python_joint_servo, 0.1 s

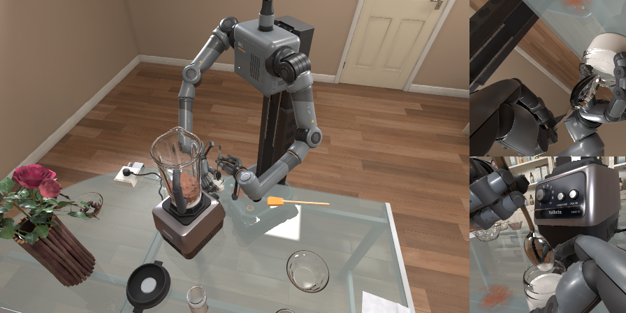R joints 63 6 -113 45 -135 -31 -93, 428 201 33, -38 67 -63, 74 63 23, 57, tips 17 9 124, 27 83 125, 6 82 125, -15 76 121. L joints -8 29 0 81 -79 98 -42, 406 188 164, 45 -89 2, 79 41 46, 0, tips 17 -41 122, 24 -53 124, 6 -53 123, -14 -43 57. Torso joints 744. Camera 805 926 1035, -39 -59 -71, -84 54 1
right.servo_j([1.099, 0.109, -1.976, 0.785, -2.364, -0.548, -1.627])
right.gripper.move(0.057)
right.move_thumb(0.017, 0.009, 0.124)
right.move_index(0.027, 0.083, 0.125)
right.move_middle(0.006, 0.082, 0.125)
right.move_ring(-0.015, 0.076, 0.121)
left.servo_j([-0.136, 0.509, -0.001, 1.413, -1.370, 1.718, -0.730])
left.gripper.move(0.000)
left.move_thumb(0.017, -0.041, 0.122)
left.move_index(0.024, -0.053, 0.124)
left.move_middle(0.006, -0.053, 0.123)
left.move_ring(-0.014, -0.043, 0.057)
torso.move(0.744)

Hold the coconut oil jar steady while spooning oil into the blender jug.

right.servo_j([1.098, 0.110, -1.975, 0.784, -2.364, -0.550, -1.628])
right.gripper.move(0.042)
right.move_thumb(0.018, 0.024, 0.123)
right.move_index(0.027, 0.074, 0.124)
right.move_middle(0.006, 0.078, 0.124)
right.move_ring(-0.015, 0.074, 0.121)
left.servo_j([-0.127, 0.498, -0.027, 1.349, -1.391, 1.700, -0.794])
left.move_thumb(0.022, -0.075, 0.102)
left.move_index(0.022, -0.032, 0.113)
left.move_middle(0.006, -0.038, 0.114)
left.move_ring(-0.013, -0.043, 0.057)
